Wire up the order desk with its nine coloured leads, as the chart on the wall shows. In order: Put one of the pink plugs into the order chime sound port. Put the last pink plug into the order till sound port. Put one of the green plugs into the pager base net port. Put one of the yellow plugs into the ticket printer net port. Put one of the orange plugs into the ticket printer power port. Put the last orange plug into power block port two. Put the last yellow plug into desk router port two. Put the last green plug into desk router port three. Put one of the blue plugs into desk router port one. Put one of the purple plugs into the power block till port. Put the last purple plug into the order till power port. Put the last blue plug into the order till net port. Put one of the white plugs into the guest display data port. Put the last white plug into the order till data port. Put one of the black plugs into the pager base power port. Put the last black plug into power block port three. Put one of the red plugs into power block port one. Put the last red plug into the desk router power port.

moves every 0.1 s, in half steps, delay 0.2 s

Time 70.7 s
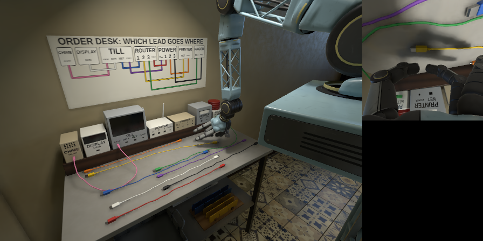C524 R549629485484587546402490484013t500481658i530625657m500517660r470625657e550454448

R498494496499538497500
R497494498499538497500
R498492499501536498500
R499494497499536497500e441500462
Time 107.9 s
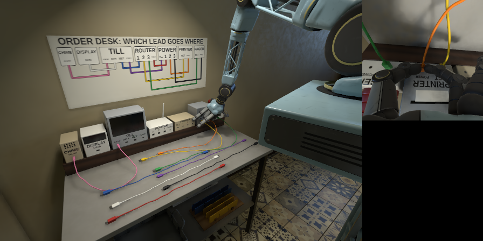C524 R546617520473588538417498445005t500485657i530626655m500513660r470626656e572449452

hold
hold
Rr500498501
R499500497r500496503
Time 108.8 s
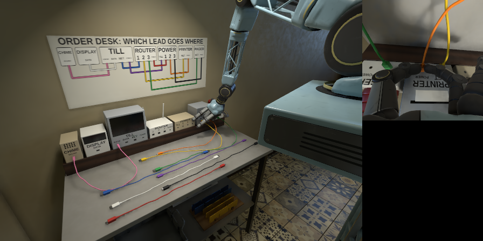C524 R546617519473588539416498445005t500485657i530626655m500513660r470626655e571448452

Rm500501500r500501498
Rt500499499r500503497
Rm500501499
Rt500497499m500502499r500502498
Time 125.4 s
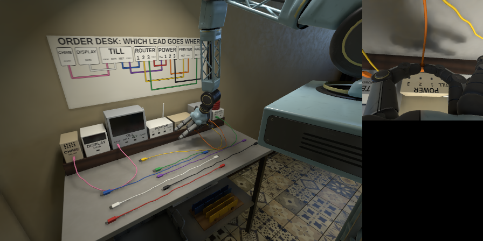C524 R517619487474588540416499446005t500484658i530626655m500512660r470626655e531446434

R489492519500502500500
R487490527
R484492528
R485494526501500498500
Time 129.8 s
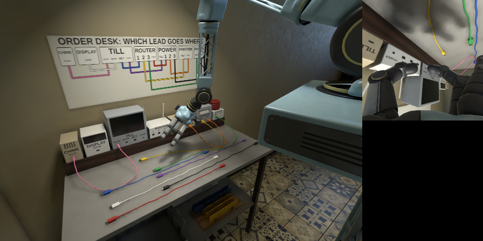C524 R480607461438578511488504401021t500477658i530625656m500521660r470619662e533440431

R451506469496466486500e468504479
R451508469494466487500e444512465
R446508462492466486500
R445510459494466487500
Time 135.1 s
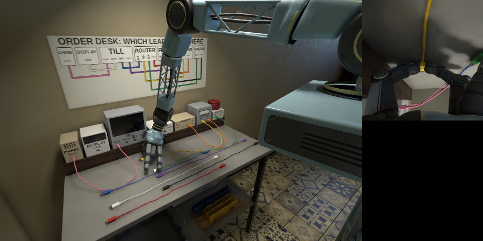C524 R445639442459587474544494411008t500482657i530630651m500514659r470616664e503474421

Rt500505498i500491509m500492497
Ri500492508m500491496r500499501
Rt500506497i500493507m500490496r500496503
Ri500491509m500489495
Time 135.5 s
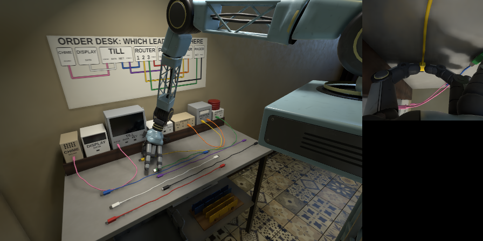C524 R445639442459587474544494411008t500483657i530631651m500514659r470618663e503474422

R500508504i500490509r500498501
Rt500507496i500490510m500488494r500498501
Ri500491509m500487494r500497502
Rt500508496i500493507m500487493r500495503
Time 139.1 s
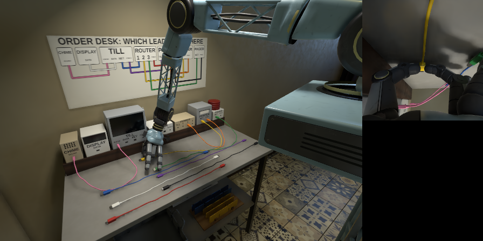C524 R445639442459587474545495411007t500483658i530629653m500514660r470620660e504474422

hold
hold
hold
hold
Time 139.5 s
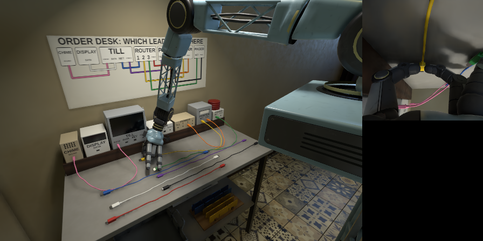C524 R445639442459587474545494411007t500483658i530628653m500514660r470625657e504474422

R504486498
R509462492506504506500
R511446493505518507500i500503497r500503497
R515444497502530504500i500505495
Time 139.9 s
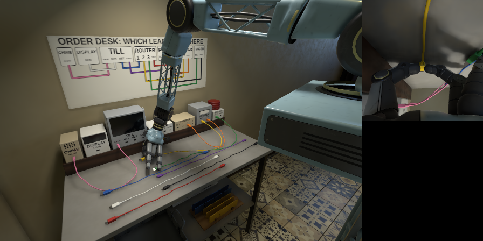C524 R446637442459588474545495411007t500483658i530623659m500514660r470624658e503472421

R515452502501536503500
R514460503499536502500i500503497
R517466507500536500500i500504496
R517468507500536500500
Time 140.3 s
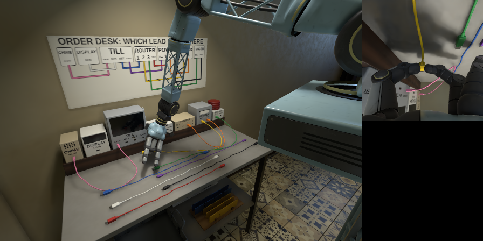C524 R449626441452587486525497403007t500483658i530624658m500513660r470624657e511459424

R520476505500536500500
R523480504500536500500
R525482505500536500500
R525484505500536500500
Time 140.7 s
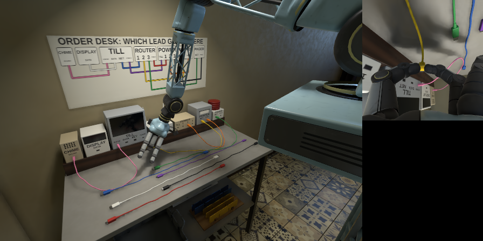C524 R453620443450587498498497400007t500483658i530625657m500513660r470624657e515451424

R527488506500536500500
R528490507502536501500
R529494505502538501500
R529496505501538498500
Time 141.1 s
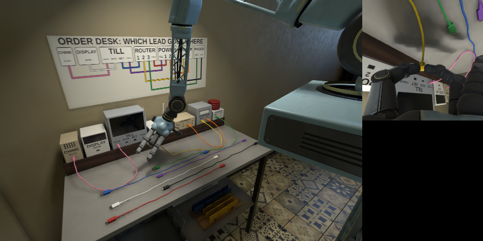C524 R459617444451587511472496404007t500483658i530625657m500513660r470624657e510445415

R530496508501536498500
R530498508500536500500
R532500509500538500500
R531500513501538498500
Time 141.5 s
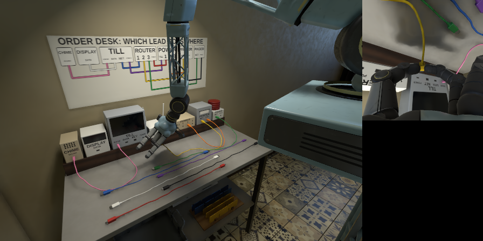C524 R465616446456587524447496415007t500483658i530625657m500513660r470625657e503443405

R530502520501536498500
R529504526500536500500
R521510535500532500500
R508512542501526498500
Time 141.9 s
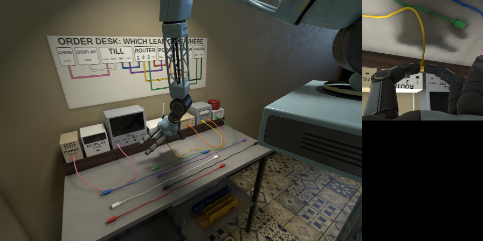C524 R472616450464587535426496433007t500483658i530625657m500513660r470625657e499443399

R497514542501516498500
R491514536
R492508523
R496502507
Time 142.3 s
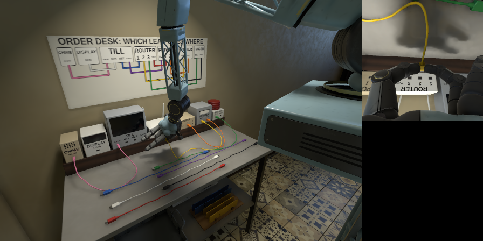C524 R473619458471587540416496446007t500483658i530625657m500513660r470625657e496447398

hold
hold
hold
hold
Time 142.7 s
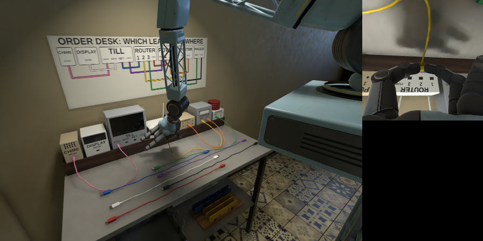C524 R472619460471587540416496446007t500483658i530625657m500513660r470625657e497448399

R496494507
R490490517498502499500
R487488527498502496500
R486490529
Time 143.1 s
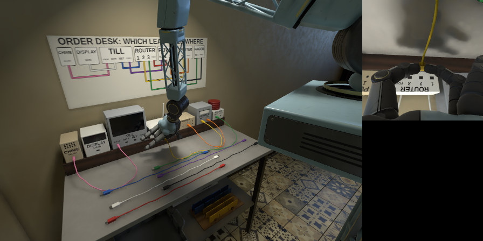C524 R472619461471587540416497446007t500483658i530625657m500513660r470625657e497448400

R485492526
R489496519498500499500
R492498514
R494498510
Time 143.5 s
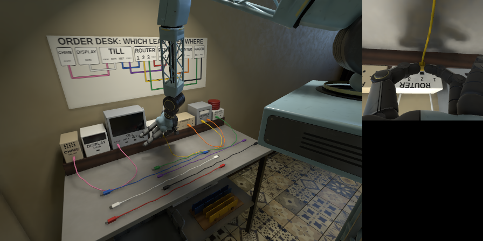C524 R469617467473588539415497447007t500483658i530625657m500513660r470625657e499447402

R495498509
R495498509
R497498510
R496498507
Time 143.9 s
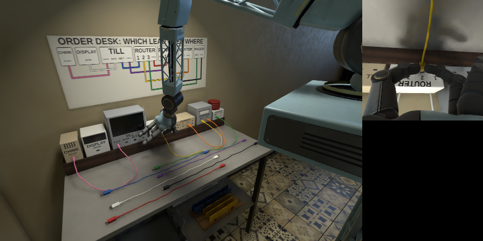C524 R468617469473588539416497447007t500483658i530625657m500513660r470625657e500447403

R496498507
hold
hold
R497496505
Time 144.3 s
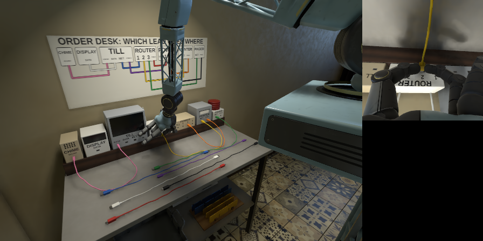C524 R467616469473588538415497447007t500483658i530625656m500514660r470625657e500447404

hold
R496494507
hold
hold
R496498507
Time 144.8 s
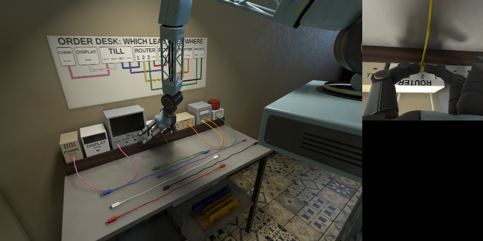C524 R467616469473588538415497447007t500483658i530625656m500514660r470625657e500447404

hold
hold
R496500507
R496502507
R496502507
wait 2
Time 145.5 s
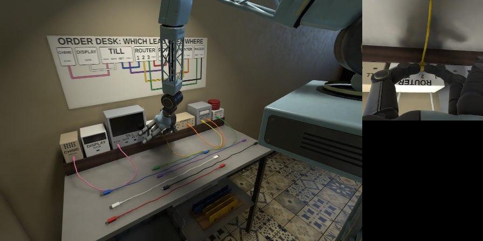C524 R467616469473588538415497447007t500483658i530625656m500514660r470625657e500447404

R498502503
R500502500
hold
R500500500
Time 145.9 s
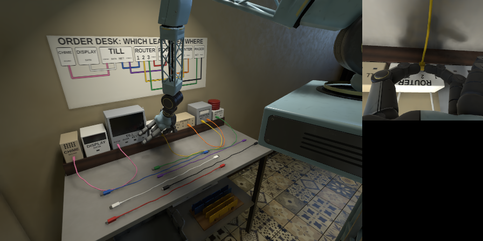C524 R467616469473588539415497447007t500483658i530625656m500514660r470625657e500447404

hold
hold
hold
R501500498
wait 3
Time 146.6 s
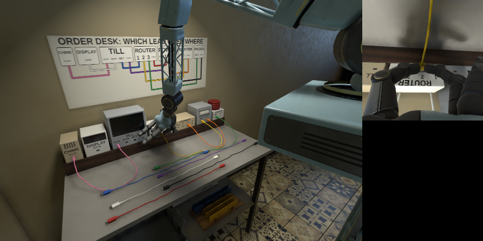C524 R467616469473588539416497447007t500483658i530625656m500513660r470625657e500447404

R504500498
hold
R502496497
R500494500
R499496502
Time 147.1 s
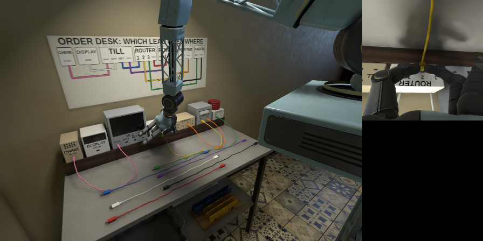C524 R468616469473588539416497447007t500483658i530625656m500513660r470625657e500447404

R497498505
R496500507
R496500507
hold
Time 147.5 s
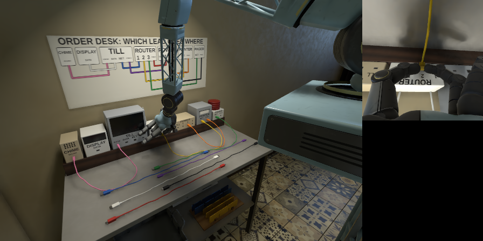C524 R467616469473588539416497447007t500483658i530626656m500513660r470625657e500447403

hold
R500500500
R503500495
R503504495
R499506497
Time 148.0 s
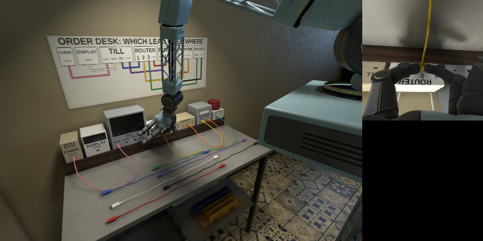C524 R467616469473588539415497447007t500483658i530626656m500513660r470625657e500447404

R497504501
R497502505
R499500506
R497500505
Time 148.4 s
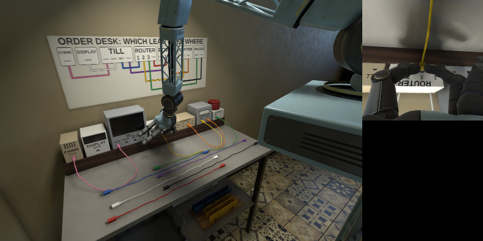C524 R467617469473588539416497447007t500483658i530626656m500513660r470625657e500447403

R497498505
R500500504
hold
hold
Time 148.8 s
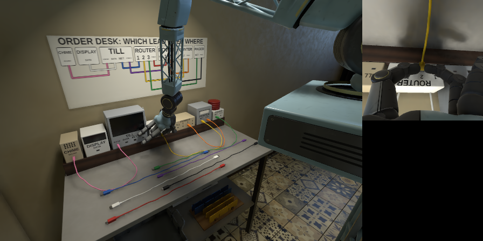C524 R467616470473588539416497446007t500483658i530626656m500513660r470625657e500448404

R494500515
R488498525
R490498522
R493498517
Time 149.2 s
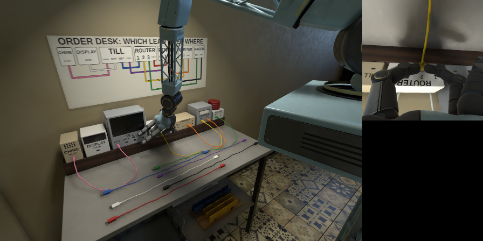C524 R466616470473588539416497446007t500483658i530626656m500514660r470625657e500448404

Ri500502498r500505494
hold
hold
R491500516r500506494
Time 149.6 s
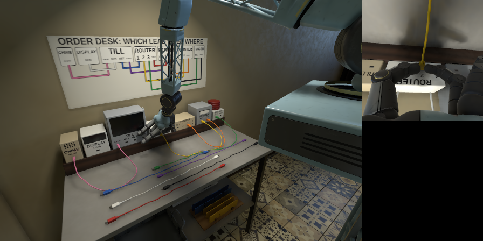C524 R466616471473588538416498446007t500483658i530626656m500514660r470625656e501448405

R491500520
hold
hold
hold
hold
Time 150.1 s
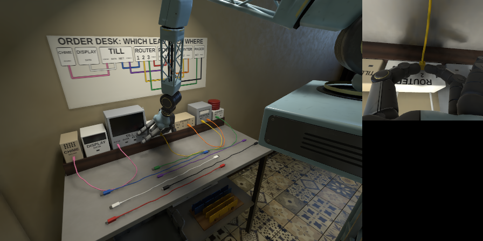C524 R465616472473588538417498445007t500483658i530626656m500514660r470627654e501448406

R494498510t500509495i500501499m500485492r500499500
R496498507t500500501i500501500m500499500
R498500503t500499500m500501500
R502498501r500502499
R506490494t500498500i500499501m500502500
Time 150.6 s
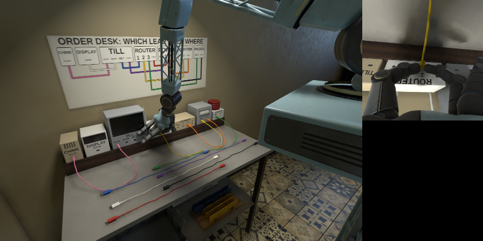C524 R465616472472588538417498444007t500483658i530625656m500513660r470626655e501448406

R513480482t500498500i500497503m500502500r500501499
R527466458498502499500t500495500i500498503m500505500r500499501
R537458438500494500500i500501500e517446478
R530466439500480500500i500501499r500498502e527452497
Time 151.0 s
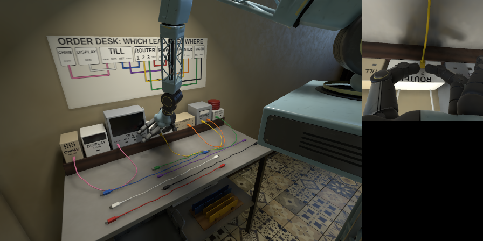C524 R467613470472588539416497446011t500481658i530624657m500516660r470628654e501446404

R519482451500470500500e534468517
R508494458497464501500r500499501e536480530
R503498463497462501500r500499501e538488538
R501498466499460502500
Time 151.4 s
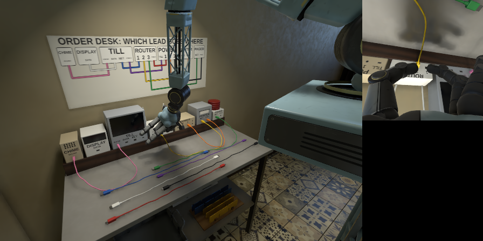C524 R472607458466588534426498433019t500478658i530625657m500520660r470626656e505436402

R499500469499462502500
R496502470499462502500
R495502472497462501500t500501500
R496502475497462501500
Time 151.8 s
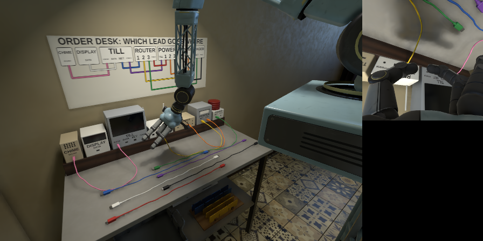C524 R472607450458588523447497415019t500477658i530625657m500520660r470625657e512434408

R494502474497460501500
R494504474497460501500
R494504474497462501500
R493504473496462502500
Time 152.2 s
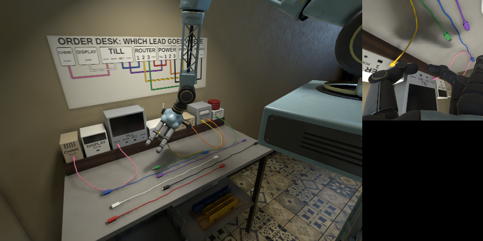C524 R471607444453588510473497404018t500478658i530625657m500520660r470625657e519434416

R493506473496462502500
R493506473497462501500
R493506473499462502500
R491510472499462502500
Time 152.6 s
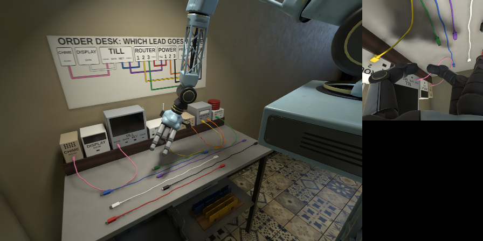C524 R469609438452588495501495400018t500478658i530625657m500520660r470625657e527436425

R491514472497462501500e507522520
R490518469498462499500e485522503
R492522470498464499500
R491532467498468499500
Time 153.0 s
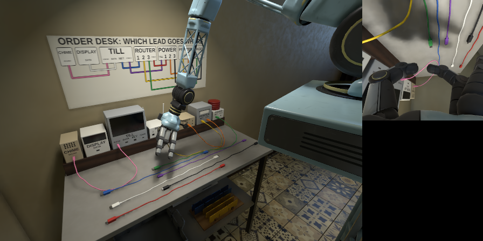C524 R467611432455587482529495404018t500478658i530625657m500520660r470625657e532440431

R491540472498474499500
R495544481498484499500
R498540492
R500524496
